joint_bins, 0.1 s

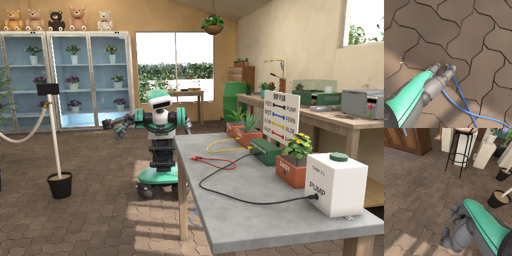R joints 82 76 -38 136 57 -112 140, 536 -317 752, 42 20 -88, 9 -98 -18, 13, tips 17 27 107, 17 67 108, 6 43 75, -10 40 66, -21 39 60. L joints 32 23 -74 32 -34 -22 -90, 317 337 81, 79 -2 -61, 56 -39 73, 48, tips 69 -88 86, 34 -146 93, 6 -157 97, -23 -147 95, -49 -124 82. Torso joints 11. Base. Camera 2784 169 1324, -98 5 -21, 6 100 -2

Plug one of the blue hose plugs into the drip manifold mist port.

128 127 128 128 127 127 128 35 128 128 128 128 128 128 128 128 128 128 128 128 128 128 128 128 127 128 127 128 129 128 130 128 128 128 128 128 128 128 128 128 128 128 128 128 128 128 128 126 131 126
